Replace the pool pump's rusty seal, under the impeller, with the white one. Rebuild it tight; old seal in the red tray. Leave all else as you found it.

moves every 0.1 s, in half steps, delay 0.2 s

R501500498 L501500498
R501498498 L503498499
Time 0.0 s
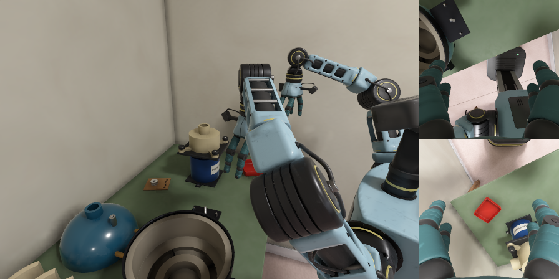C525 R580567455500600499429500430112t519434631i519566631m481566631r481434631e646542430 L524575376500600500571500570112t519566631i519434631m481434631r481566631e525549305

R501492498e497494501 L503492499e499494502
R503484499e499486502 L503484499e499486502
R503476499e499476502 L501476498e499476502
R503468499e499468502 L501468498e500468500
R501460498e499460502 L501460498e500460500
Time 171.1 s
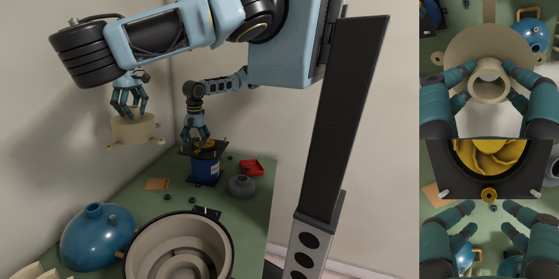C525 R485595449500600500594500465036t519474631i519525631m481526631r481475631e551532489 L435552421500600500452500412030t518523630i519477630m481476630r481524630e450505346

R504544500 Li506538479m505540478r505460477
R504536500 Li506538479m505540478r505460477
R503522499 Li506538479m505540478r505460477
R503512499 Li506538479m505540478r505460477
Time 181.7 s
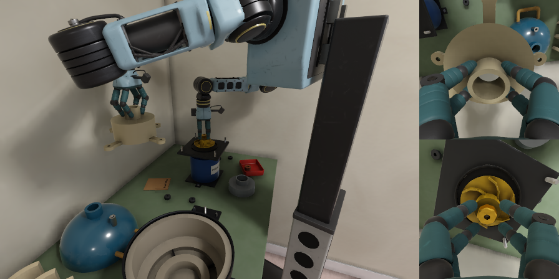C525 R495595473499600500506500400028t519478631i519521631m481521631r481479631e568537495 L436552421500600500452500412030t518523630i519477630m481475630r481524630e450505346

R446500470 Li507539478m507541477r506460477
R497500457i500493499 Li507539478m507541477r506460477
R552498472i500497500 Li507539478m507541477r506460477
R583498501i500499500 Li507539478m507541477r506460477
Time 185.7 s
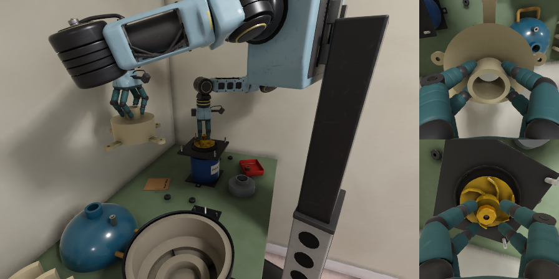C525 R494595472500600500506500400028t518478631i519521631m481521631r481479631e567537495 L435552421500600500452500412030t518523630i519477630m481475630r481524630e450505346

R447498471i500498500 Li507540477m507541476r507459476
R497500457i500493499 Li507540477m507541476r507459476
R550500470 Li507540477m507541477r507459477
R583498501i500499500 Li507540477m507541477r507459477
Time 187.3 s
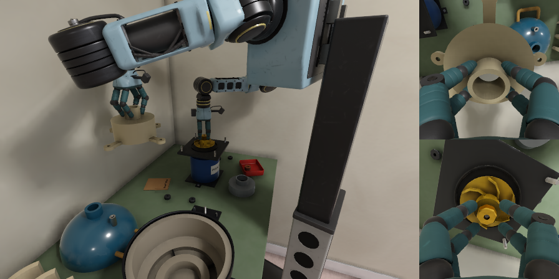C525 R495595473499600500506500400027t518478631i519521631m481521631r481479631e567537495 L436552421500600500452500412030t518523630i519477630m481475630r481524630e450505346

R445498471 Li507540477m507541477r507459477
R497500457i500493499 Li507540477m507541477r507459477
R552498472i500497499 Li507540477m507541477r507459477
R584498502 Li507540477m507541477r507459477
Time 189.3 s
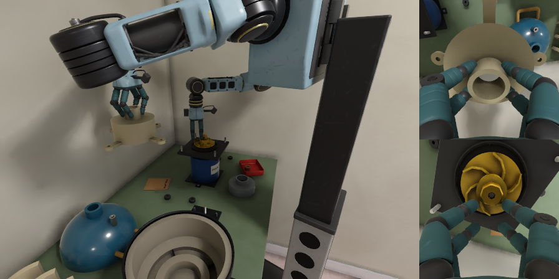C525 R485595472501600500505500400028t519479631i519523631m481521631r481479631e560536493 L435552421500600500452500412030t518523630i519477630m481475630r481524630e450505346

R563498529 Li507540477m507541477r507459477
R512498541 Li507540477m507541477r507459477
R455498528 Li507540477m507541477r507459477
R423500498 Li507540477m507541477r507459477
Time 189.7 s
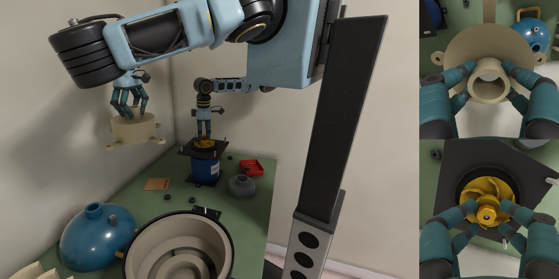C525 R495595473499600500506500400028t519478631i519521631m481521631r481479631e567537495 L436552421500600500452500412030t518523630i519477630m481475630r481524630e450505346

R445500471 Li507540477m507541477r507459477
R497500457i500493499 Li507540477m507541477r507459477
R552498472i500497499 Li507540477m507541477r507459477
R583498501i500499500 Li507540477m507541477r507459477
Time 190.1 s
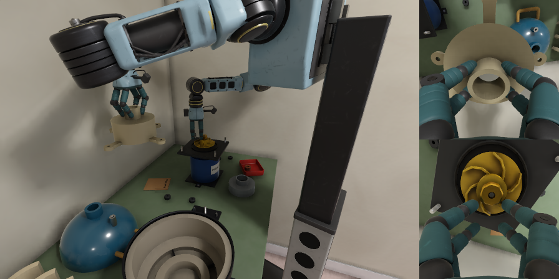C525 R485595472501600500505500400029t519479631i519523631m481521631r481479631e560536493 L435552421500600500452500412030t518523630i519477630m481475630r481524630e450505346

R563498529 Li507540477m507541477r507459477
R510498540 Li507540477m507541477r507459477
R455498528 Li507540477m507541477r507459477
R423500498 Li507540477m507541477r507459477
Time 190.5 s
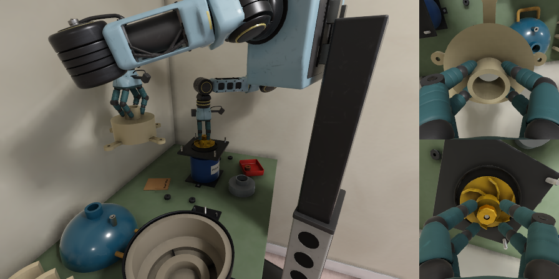C525 R495595473499600500506500400028t519478631i519522631m481521631r481479631e567537495 L436552421500600500452500412030t518523630i519477630m481475630r481524630e450505346

R446500470 Li507540477m507541477r507459477
R497500457i500493498 Li507540477m507541477r507459477
R552500472i500496499 Li507540477m507541477r507459477
R583498501i500499500 Li507540477m507541477r507459477
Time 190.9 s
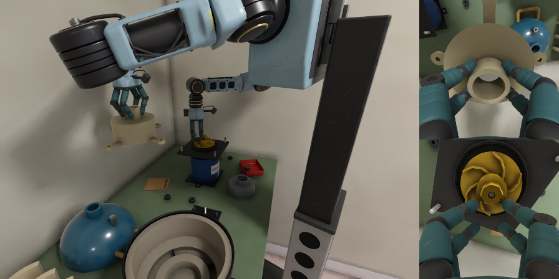C525 R485596472501600500505500400029t519479631i519523632m481521631r481479631e560536493 L435552421500600500452500412030t518523630i519477630m481475630r481524630e450505346

R563498529 Li507540477m507541477r507459477
R510498540 Li507540477m507541477r507459477
R455498528 Li507540477m507541477r507459477
R425500499 Li507540477m507541477r507459477
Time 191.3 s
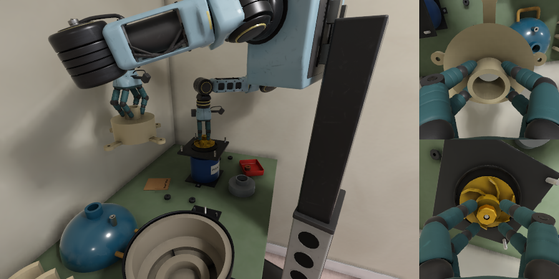C525 R495595473499600500506500400028t519478631i519522631m481521631r481479631e567537495 L436552421500600500452500412030t518523630i519477630m481475630r481524630e450505346

R446500470 Li507540477m507541477r507459477
R497500457i500493498 Li507540477m507541477r507459477
R552498472i500496499 Li507540477m507541477r507459477
R583496501i500499499 Li507540477m507541477r507459477
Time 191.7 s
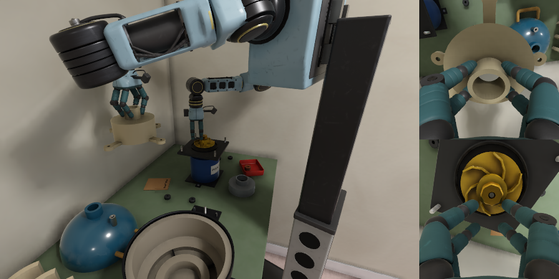C525 R485596472501600500505500400029t519479631i519524632m481521631r481479631e560536493 L435552421500600500452500412030t518523630i519477630m481475630r481524630e450505346

R563498529 Li507540477m507541477r507459477
R512500541 Li507540477m507541477r507459477
R465500528 Li507540477m507541477r507459477
R446500499 Li507540477m507541477r507459477
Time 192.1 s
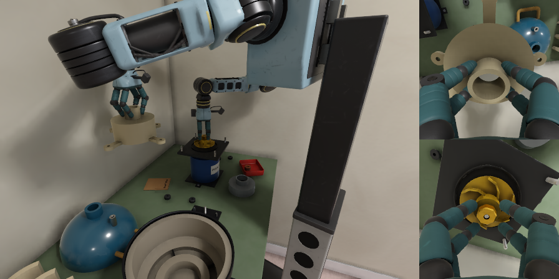C525 R494595473499600500506500400028t519478631i519521631m481521631r481479631e567537495 L436552421500600500452500412030t518523630i519477630m481475630r481524630e450505346

R454500480i500498500 Li507540476m507542476r507459476
R470498483 Li507540476m507542476r507459476
Ri500496500 Li507540476m507541476r507459476
Li507540476m507541476r507459476
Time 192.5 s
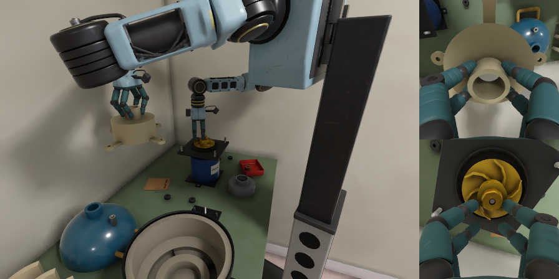C525 R487596473500600500506500400029t519479631i519523631m481521631r481479631e562536494 L435552421500600500452500412030t518523630i519477630m481475630r481524630e450505346

Li507540476m507542476r507459476
R506498499 Li507540476m507542476r507459476
Li507540476m507542476r507459476
Ri500501500 Li507540476m507542476r507459476
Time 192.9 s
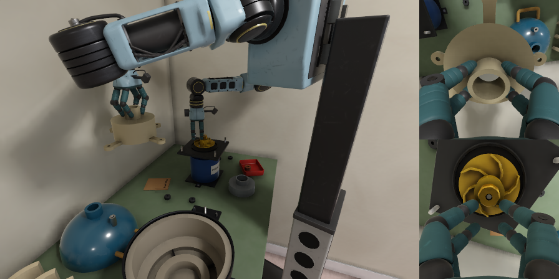C525 R487595472500600500505500400026t519479631i519521631m481521631r481479631e561536493 L436552421500600500452500412030t518523630i519477630m481475630r481524630e450505346

R500500500 Li507540476m507542476r507459476
Li507540476m507542476r507459476
Li507540476m507542476r507459476
Li507540476m507542476r507459476
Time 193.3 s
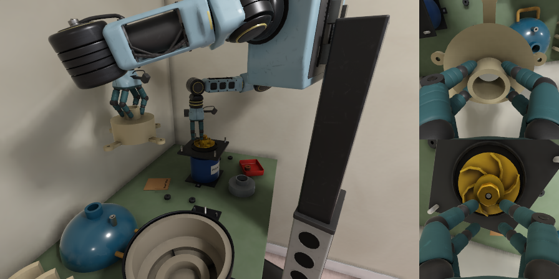C525 R486596472500600500505500400027t519479631i519522631m481521631r481479631e560536493 L435552421500600500452500412030t518523630i519477630m481475630r481524630e450505346

Li507540476m507542476r507459476
Li507540476m507542476r507459476
Li507540476m507542476r507459476
R506500499500492500500t500497500i500502500m500503500r500497500 Li507540476m507542476r507459476
R514498493500462500500 Li507540476m507542476r507459476
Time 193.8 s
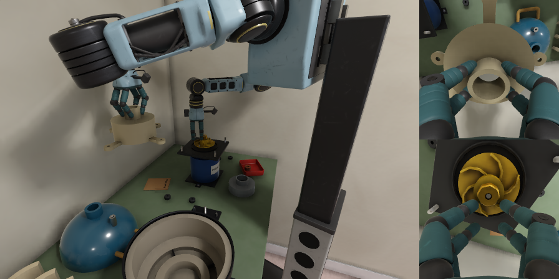C525 R486596472500600500505500400027t519479631i519522631m481521631r481479631e560536493 L435552421500600500452500412030t518523630i519477630m481475630r481524630e450505346

R525498487500428500500i500502500 Li507540476m507542476r507459476
R529498485500402500500 Li507540476m507542476r507459476
R528498487500398500500 Li507540476m507542476r507459476
R520498491500426500500 Li507540476m507542476r507459476
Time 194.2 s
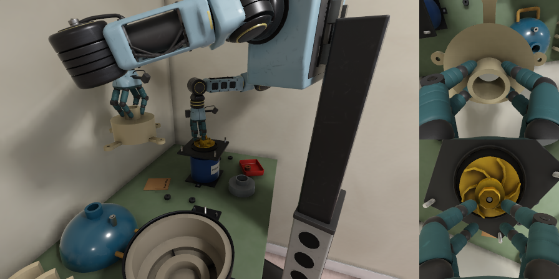C525 R488596471500600500528500404032t519476631i519524631m481524631r481476631e561535494 L435552421500600500452500412030t518523630i519477630m481475630r481524630e450505346

R510498495498458499500t500505500i500495500m500496500r500505500 Li507540476m507542476r507459476
R506500499 Li507540476m507542476r507459476
Rt500505500i500495500m500496500 Li507540476m507542476r507459476
Rt500505500i500495500m500496500r500505500 Li507540476m507542476r507459476
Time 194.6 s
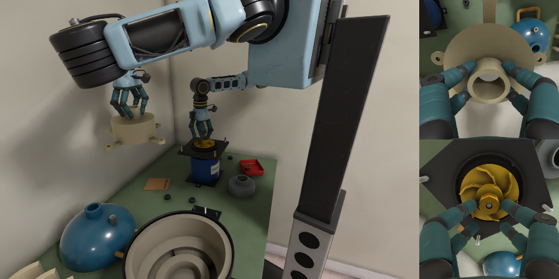C525 R491595470500600500563500422028t519478631i519522631m481523631r481477631e562533497 L435552421500600500452500412030t518523630i519477630m481475630r481524630e450505346

Rt500501500i500499500m500496500 Li507540476m507542476r507459476
Rt500508497i500487495m500489496r500511496 Li507540476m507542476r507459476
Rt500520490i500469484m500472486r500527486 Li507540476m507542476r507459476
Rt500529484i500458473m500463475r500537475 Li507540476m507542476r507459476
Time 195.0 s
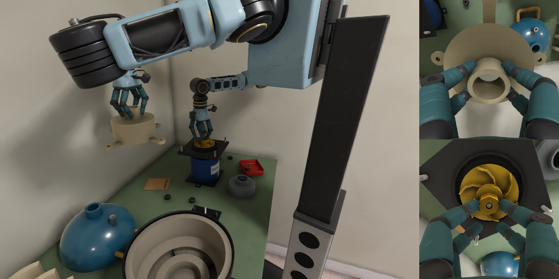C525 R491595470500600500563500423023t519481632i519520632m481518631r481483631e562533497 L435552421500600500452500412030t518523630i519477630m481475630r481524630e450505346

Rt500525487i500462477m500473483r500527483 Li507540476m507542476r507459476
R503498499502504501500t500524489i500463479m500480488r500520488 Li507540476m507542476r507459476
R503498499502514501500t500522490i500465480m500482489r500519489 Li507540476m507542476r507459476
R502498504502540501500i500466482m500482490r500518490 Li507540476m507542476r507459476
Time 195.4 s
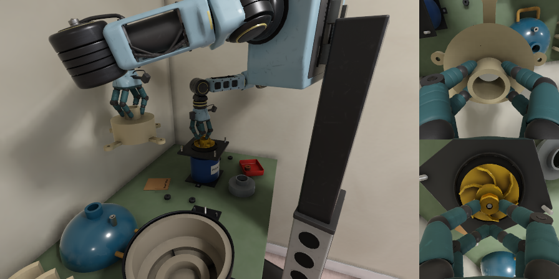C525 R491596470500600500563499423019t519483630i519518631m481505625r481495625e562533497 L435552421500600500452500412030t518523630i519477630m481475630r481524630e450505346

R499498509500566500500t500521491i500467482m500483490r500517490 Li507540476m507542476r507459476
R499498513500588500500i500468483m500484491r500516490 Li507540476m507542476r507459476
R499498513500592500500t500520492i500469485m500485492r500515492 Li507540476m507542476r507459476
R501498510499570502500t500519492i500470485m500486492r500514492 Li507540476m507542476r507459476
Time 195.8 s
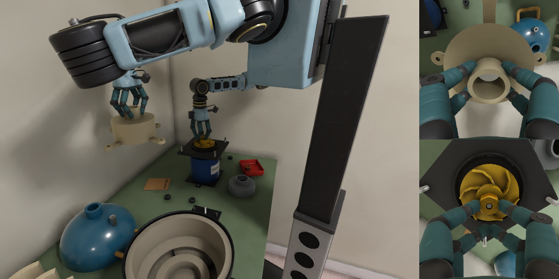C525 R490596471500600500545500411019t519483630i519518631m481505626r481495626e562534496 L435552421500600500452500412030t518523630i519477630m481475630r481524630e450505346

Rt500513495i500479491m500490495r500510495 Li507540476m507542476r507459476
Rt500504499i500494498m500497499r500503499 Li507540476m507542476r507459476
R503496499502506501500t501499500i500501500m500501500r500499500 Li507540476m507542476r507459476
Rt501497500i500503500m500503500r500497500 Li507540476m507542476r507459476
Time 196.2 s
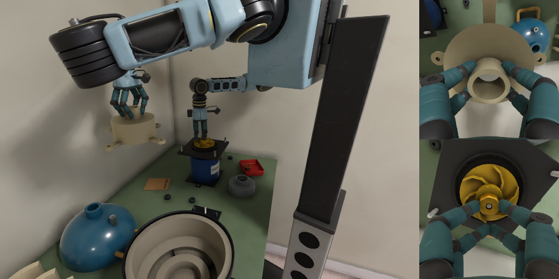C525 R490596472500600499511499401020t518482630i519518631m481506626r481495626e563536494 L435552421500600500452500412030t518523630i519477630m481475630r481524630e450505346

Rt501495500i500505500m500507500r500494500 Li507540476m507542476r507459476
Rt500493500i500507500m500512503r500487503 Li507540476m507542476r507459476
Rt500494500i500504500m500513503r500486503 Li507540476m507542476r507459476
Rt500498500m500512503r500488503 Li507540476m507542476r507459476
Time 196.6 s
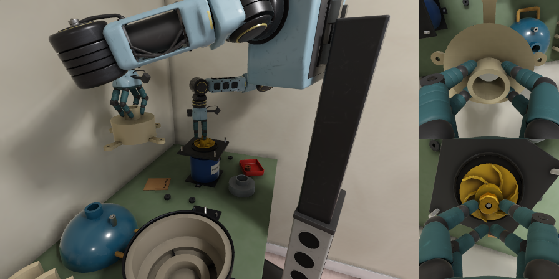C525 R490595472500600500509500400028t519478631i519522631m481510627r481491627e563536494 L435552421500600500452500412030t518523630i519477630m481475630r481524630e450505346

Rm500508502r500492502 Li507540476m507542476r507459476
Rr500495501 Li507540476m507542476r506459476
Rm500503501r500497501 Li507540476m507542476r506459476
Li507540476m507542476r506459476
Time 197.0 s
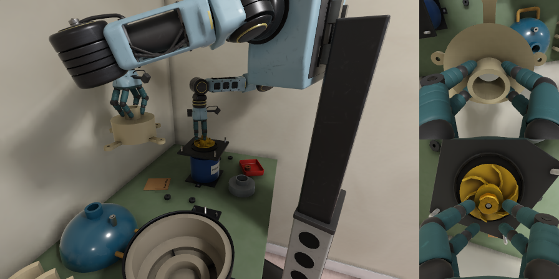C525 R490595472500600500509500400035t519474631i519525631m481523630r481478630e563536494 L435552421500600500452500412030t518523630i519477630m481475630r481524630e450505346

Li507540476m506542476r506459476
Li507540476m506542476r506459476
Rr500499500 Li507540476m506542476r506459476
Li507540476m506542476r506459476
R504500500 Li507540476m506542476r506459476
R506498502 Li507540476m506542476r506459476
Li507540476m506542476r506459476
Li507540476m506542476r506459476
Li507540476m506542476r506459476
Li507540476m506542476r506459476
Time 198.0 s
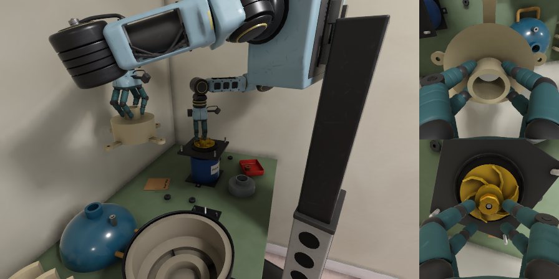C525 R490595472500600500509500400035t519475631i519525631m481525631r481475631e564536494 L435552421500600500452500412030t518523630i519477630m481475630r481524630e450505346

Li507540476m506542476r506459476
Ri500499500m500499500r500501500 Li507540476m506542476r506459476
R504500498500496500500t500502500i500496499m500496499r500504499 Li507540476m506542476r506459476
R504500498500492500500t500507498i500489497m500489497r500511497 Li507540476m506542476r506459476
R504500498500486500500t500503500i500495499m500495499r500505499 Li507540476m506542476r506459476
R504498498500484500500t500499501i500502501m500503501r500498501 Li507540476m506542476r506459476
R504498498500486500500i500505502 Li507540476m506542476r506459476
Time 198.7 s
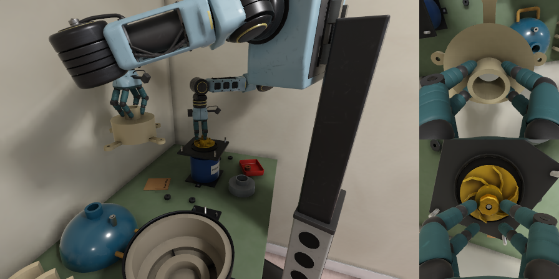C525 R490595472500600500511500401026t519478630i519520630m481519630r481480630e564536494 L435552421500600500452500412030t518523630i519477630m481475630r481524630e450505346

Rt500500501i500502501m500502501r500498501 Li507540476m506542476r506459476
Rt500505500i500496501m500496501r500504501 Li507540476m506542476r506459476
Ri500495500m500496500 Li507540476m506542476r506459476
Rt500506500i500495500m500496500r500505500 Li507540476m506542476r506459476
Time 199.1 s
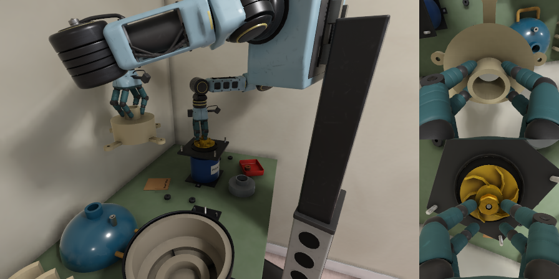C525 R490595472500600500518500402030t519477631i519523631m481522631r481478631e563536495 L435552421500600500452500412030t518523630i519477630m481475630r481524630e450505346

Rt500504499i500494498m500495498r500505498 Li507540476m506542476r506459476
Rt500514494i500478491m500479491r500520491 Li507540476m506542476r506459476
Rt500523488i500466481m500468482r500532482 Li507540476m506542476r506459476
R503500499500502500500i500466481 Li507540476m506542476r506459476
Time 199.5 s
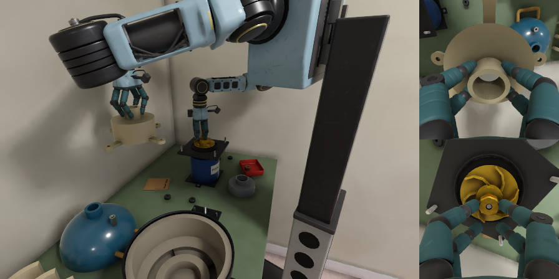C525 R490595472500600500519500402023t519481631i519519631m481517630r481484630e563536495 L435552421500600500452500412030t518523630i519477630m481475630r481524630e450505346

R504498500500506500500t500522490m500481489r500519489 Li507540476m506542476r506459476
R503498502500524500500t500521491i500468483m500483491r500517490 Li507540476m506542476r506459476
R505498508500552500500 Li507540476m506542476r506459476
R504498512500578500500t500520492i500469484m500484491r500516491 Li507540476m506542476r506459476
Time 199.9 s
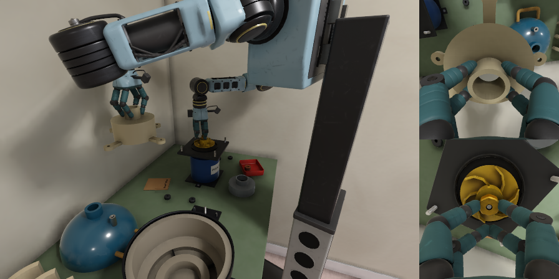C525 R490596472500600500517500401019t519483630i519518631m481505626r481495626e563536495 L435552421500600500452500412030t518523630i519477630m481475630r481524630e450505346

R506498513500594500500 Li507540476m506542476r506459477
R506498513500584500500t501519492i500470485m500485492r500515492 Li507540476m506542476r506459477
Rt501518493i500473487m500487493r500513493 Li507540476m506542476r506459476
R504498505502528501500t501509497i500486495m500494497r500507497 Li507540476m506542476r506459476
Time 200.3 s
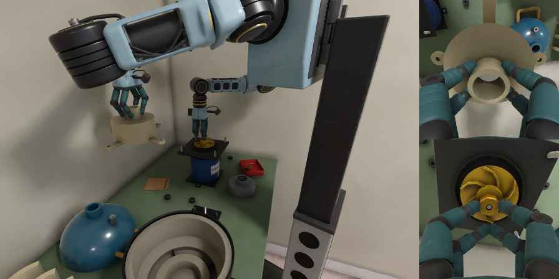C525 R490596474500600500478500403020t518482630i519518631m481505626r481495626e564538493 L435552421500600500452500412030t518523630i519477630m481476630r481524630e450505346

Rt501500500i500500499m500501500r500500499 Li506540476m506542476r506459476
R504498500t500498500i500502500m500502500r500498500 Li506540476m506542476r506459477
R504498500t500496500i500504500m500504500r500496500 Li506540476m506542476r506459477
Rt500494500i500505500m500511502r500489502 Li506540476m506542476r506459477
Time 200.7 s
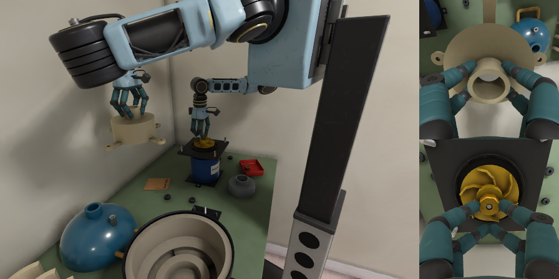C525 R490595474500600500461500408023t518481631i519520631m481507627r481493627e565539492 L435552421500600500452500412030t518523630i519477630m481475630r481524630e450505346

Rt501493500i500506500m500514503r500487503 Li506540476m506542476r506459476
Rt501497500i500503500m500513503r500487503 Li506540476m506542476r506459476
Ri500501500m500510503r500490503 Li506540476m506542476r506459477
Li506540476m506542476r506459477
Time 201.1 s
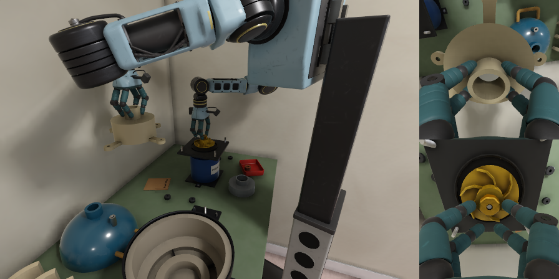C525 R490595474500600500461500408035t518474631i519525631m481517629r481483629e565539492 L435552421500600500452500412030t518523630i519477630m481475630r481524630e450505346

Ri500499500 Li506540476m506542476r506459477
Li506540476m506542476r506459477
Rm500501500r500499500 Li506540476m506542476r506459477
Rm500501500r500499500 Li506540476m506542476r506459477
Li506540476m506542476r506459477
R503494499t500493500i500507500m500508500r500492500 Li506540476m506542476r506459477
R503478499t500489500i500512500m500512500r500488500 Li506540476m506542476r506459477
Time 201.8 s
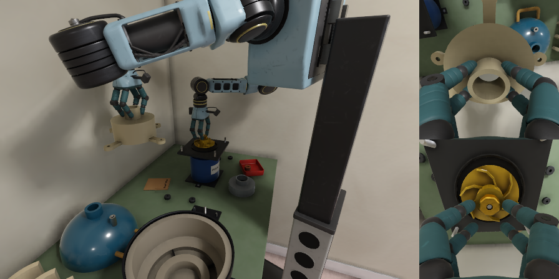C525 R490595474500600500461500408035t519474631i519525631m481524631r481475631e565539492 L435552421500600500452500412030t518523630i519477630m481476630r481524630e450505346

R508458495 Li506540476m506542476r506459477
R527438484499506502500 Li506540476m506542476r506459477
R552432467500514500500 Li506540476m506542476r506459477
R585454446498524499500m500502500r500498500 Li506540476m506542476r506459477
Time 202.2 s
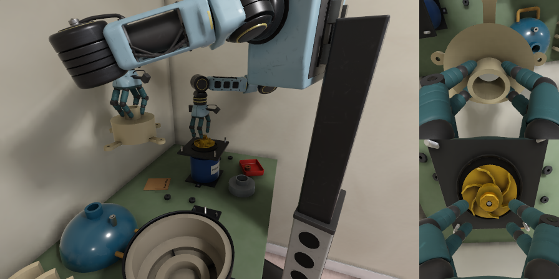C525 R491592474500600500460500408054t519465631i519535631m481534631r481466631e565538492 L435552421500600500452500412030t518523630i519477630m481476630r481524630e450505346

R608486429498532499500 Li506540476m506542476r506459477
R620522421498536499500 Li506540476m506542476r506459477
R623548417498538499500 Li506540476m506542476r506459477
R618568421498536499500 Li506540476m506542476r506459477
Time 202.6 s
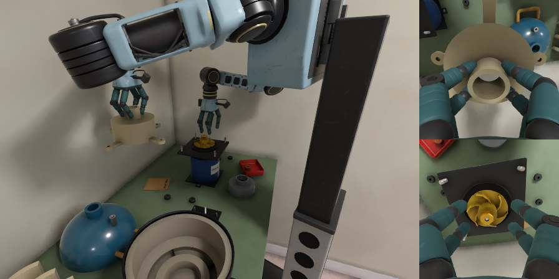C525 R503585466499600500449500414057t519464631i519537631m481537631r481463631e573540494 L435552421500600500452500412030t518523630i519477630m481476630r481524630e450505346

R613584425498534499500 Li506540476m506542476r506459477
R601598432498530499500 Li506540476m506542476r506459477
R592610438500528500500 Li506540476m506542476r506459477
R580620447500524500500 Li506540476m506542476r506459477
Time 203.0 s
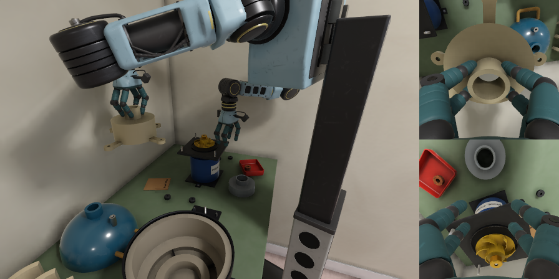C525 R521596454500600500433500426057t519464631i519537631m481537631r481463631e588545489 L435552421500600500452500412030t518523630i519477630m481476630r481524630e450505346

R567624455500518500500 Li506540476m506542476r506459477
R548618469500512500500 Li506540476m506542476r506459477
R529598481 Li506540476m506542476r506459477
R515564491 Li506540476m506542476r506459477
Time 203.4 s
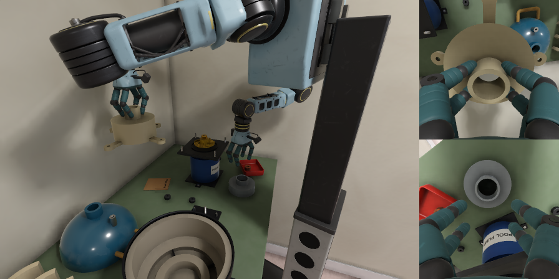C525 R534615446500600500424500435057t519464631i519537631m481537631r481463631e599547484 L435552421500600500452500412030t518523630i519477630m481476630r481524630e450505346

R508532495499502502500 Li506540476m506542476r506459477
Li506540476m506542476r506459477
Li506540476m506542476r506459477
Li506540476m506542476r506459477
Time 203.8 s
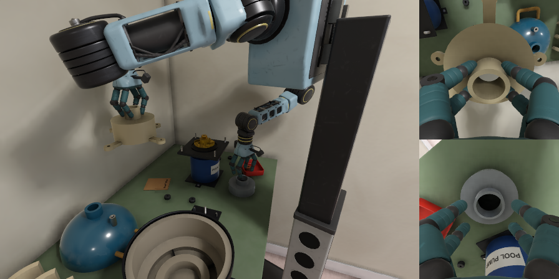C525 R536626445500600500423500437057t519464631i519537631m481537631r481463631e600549480 L435552421500600500452500412030t518523630i519477630m481476630r481524630e450505346

Li506540476m506542476r506459477
R502508501 Li506540476m506542476r506459477
R501522503 Li506540476m506542476r506459477
R501536503 Li506540476m506542476r506459477
R502548501 Li506540476m506542476r506459477
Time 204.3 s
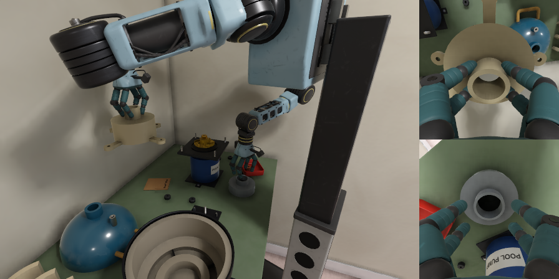C525 R536626445500600500422500437057t519464631i519537631m481537631r481463631e600549480 L435552421500600500452500412030t518523630i519477630m481476630r481524630e450505346

R503548499 Li506540476m506542476r506459477
R503540499t500501500i500499500m500499500r500501500 Li506540476m506542476r506459477
R503528499t500512500i500488500m500488500r500512500 Li506540476m506542476r506459477
R503518499t500506500i500491499m500491499r500509499 Li506540476m506542476r506459477
